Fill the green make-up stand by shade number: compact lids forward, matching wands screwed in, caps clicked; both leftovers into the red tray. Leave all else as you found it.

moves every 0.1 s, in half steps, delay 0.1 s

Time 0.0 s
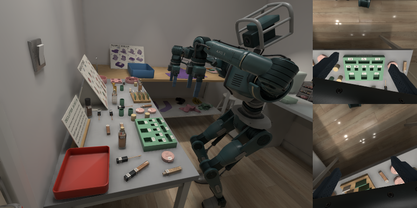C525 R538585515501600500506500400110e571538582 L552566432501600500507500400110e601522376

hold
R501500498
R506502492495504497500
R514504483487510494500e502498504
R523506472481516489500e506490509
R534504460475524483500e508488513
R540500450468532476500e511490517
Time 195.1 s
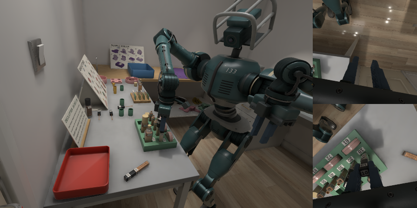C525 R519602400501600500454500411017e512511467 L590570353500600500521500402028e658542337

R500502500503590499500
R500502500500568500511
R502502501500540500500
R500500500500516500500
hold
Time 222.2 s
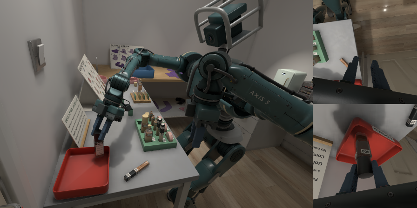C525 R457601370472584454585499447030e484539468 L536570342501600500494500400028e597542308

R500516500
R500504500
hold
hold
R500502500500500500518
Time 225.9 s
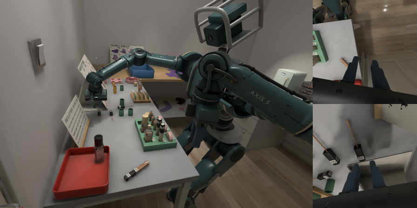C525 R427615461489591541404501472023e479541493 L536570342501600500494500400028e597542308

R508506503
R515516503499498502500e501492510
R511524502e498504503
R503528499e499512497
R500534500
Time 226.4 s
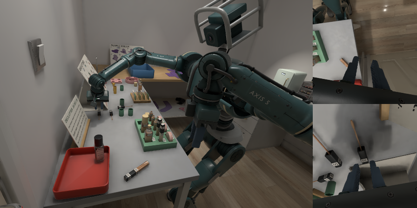C525 R428620461488591540404500471023e479542494 L536570342501600500494500400028e597542308

R500532500
R500522500
R500512500
hold
hold
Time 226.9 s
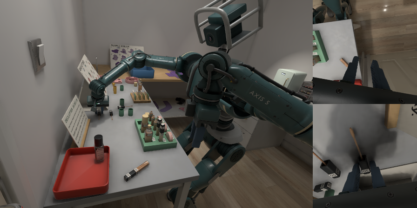C525 R428625461488591540404500472023e479545493 L536570342501600500494500400028e597543308

R500500500500500500490
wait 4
R500500500500500500495
hold
hold
R500480500
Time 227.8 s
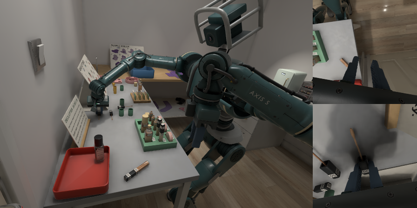C525 R428625461488591540404500472017e479545493 L536570342501600500494500400028e597543308

R504460498500494500500
R512448489500472500500
R523450477501448498500
R531464468501428498500e507456536
R537482462500418500500e509460537
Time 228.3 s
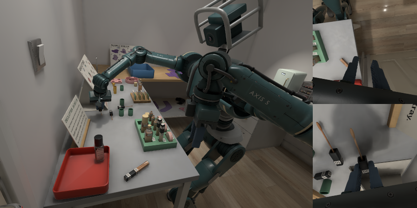C525 R433614457475591534420500440017e480535500 L536570342501600500494500400028e597542308

R541492460500414500500e509470540
R542492458499414497500e509480540
R542490458499414497500e509486540
R543490457500412500500e511486538
R544490455500412500500e510490535
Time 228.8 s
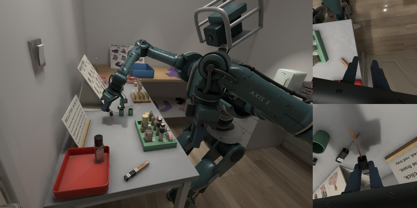C525 R444611446458591504489500401017e483529510 L536570342501600500494500400028e597542308

R547490455500412500500e511490534
R548490457500414500500
R549490458501414498500
R552490458501412498500
R554490459500412500500e506496513
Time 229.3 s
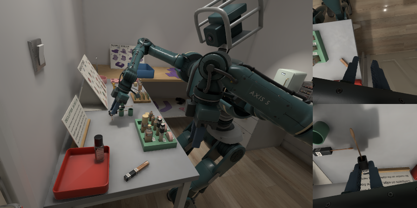C525 R456608435467591475559500419017e485528518 L536570342501600500494500400028e597542308

R553492461500414500500
R550496464500418500500
R537514474500440500500
R519528486500466500500
R508524496500486500500
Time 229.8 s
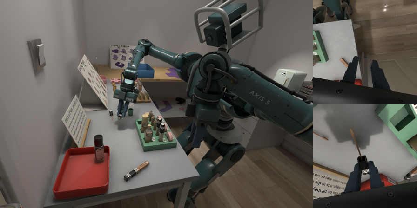C525 R469610426490591459597500476017e484532518 L536570342501600500494500400028e597542308

hold
hold
hold
R500512500
R500528500
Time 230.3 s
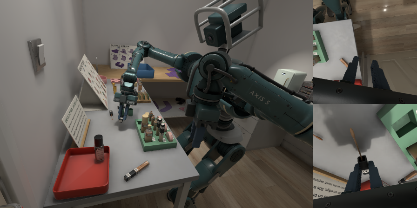C525 R469613426491591459597500477017e484533518 L536570342501600500494500400028e597542308

R502548501501500498500e493516488
R502558501
R500550500
R500534500
R500516500
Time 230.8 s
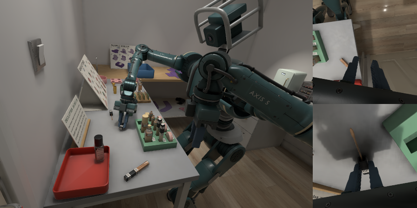C525 R469624426491591459597499477017e482538515 L536570342501600500494500400028e597542308

R500506500
hold
hold
R500500500500500500510
hold
hold
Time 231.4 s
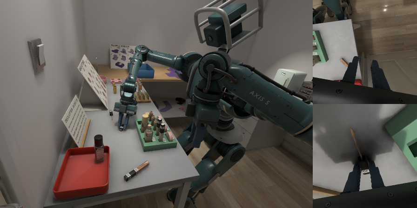C525 R469625426491591459597499477027e482539515 L536570342501600500494500400028e597543308

hold
R500490500
R500472500
R497458501508500498500
R500452500522500496500
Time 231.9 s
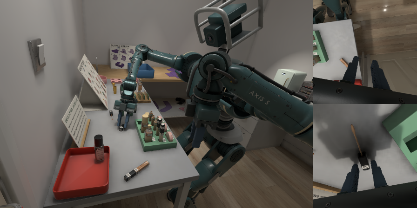C525 R469618426492593463597499477027e483536515 L536570342501600500494500400028e597542308

R503460499537500491496e496452442
R504478501547500488500
R504490501552500487500
R504492501552500487500
R503490502554500488500
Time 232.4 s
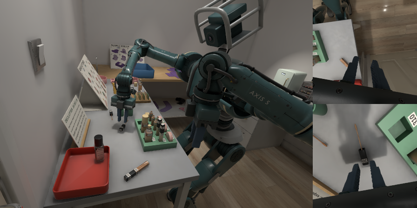C525 R470613426502600502597499477023e482528494 L536570342501600500494500400028e597542308

R503490502554500488500
R503490502553500489500e515510395
R503490502551500488500e521518396
R504500501543500490500
R503520499526500493500
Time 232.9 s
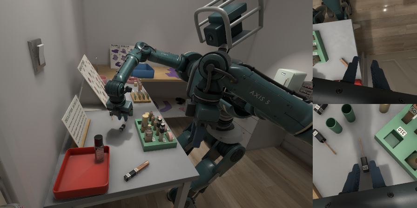C525 R471611427512588547597499477023e486533467 L536571342501600500494500400028e597542308

R502524501513500499500
R499514502504500501500
R500504500
hold
R500500500
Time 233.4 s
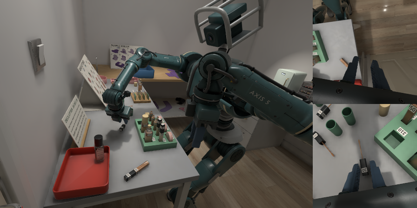C525 R471615427513585552597499477023e487537464 L536570342501600500494500400028e597542308

R496504502
R491512503
R489520502
R494528501
R500534500500498500500
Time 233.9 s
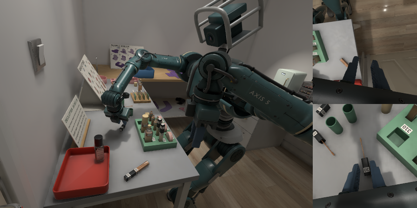C525 R470619427513585552597499477023e486540463 L536570342501600500494500400028e597542308

R500534500
R500528500
R500516500
R500508500
hold
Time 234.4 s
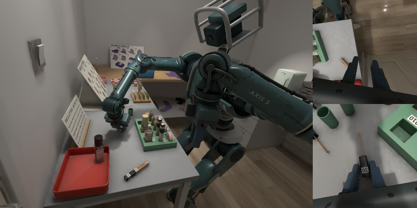C525 R470625427512585552597499478023e486544462 L536570342501600500494500400028e597542308

hold
R500498500500500500490
hold
hold
hold
hold
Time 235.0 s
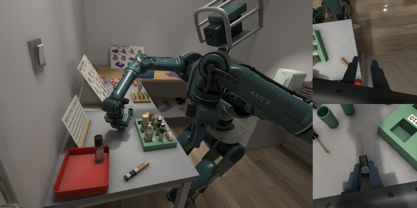C525 R470624427512585552597499478017e486544462 L536570342501600500494500400028e597542308

R500500500500500500495
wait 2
R500482500
R501462498497500501500e499466512
R511442498486494500500e493440536
R524432497473488501500e488424564
R535436494458484501500
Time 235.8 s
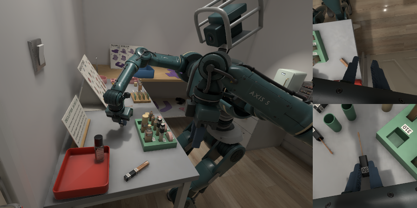C525 R472613427509590543598498482017e485532470 L536570342501600500494500400028e597542308

R543446490451480501500
R545452489447478501500
R548452489447478501500
R548452489446480498500e504482606
R550454490446478495500e508494604
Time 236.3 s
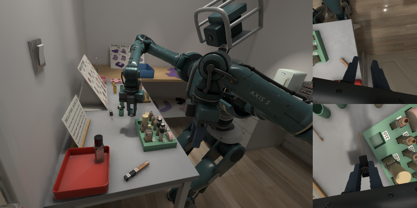C525 R486598424505600492600495506017e484521498 L536570342501600500494501400028e597542308

R550456490447478493500
R550458490447480493500
R552460491448480492500
R553462492448478487500
R553462492450478486500
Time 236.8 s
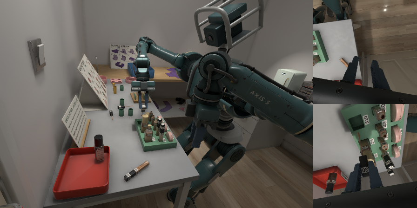C525 R499586422519583448596495527017e487529523 L536570342501600500494500400028e597542308

R552464494450478486500
R554464495450478486500e521560555
R550468497452480485500e522560550
R536490497464486488500e515552532
R520510499480490494500
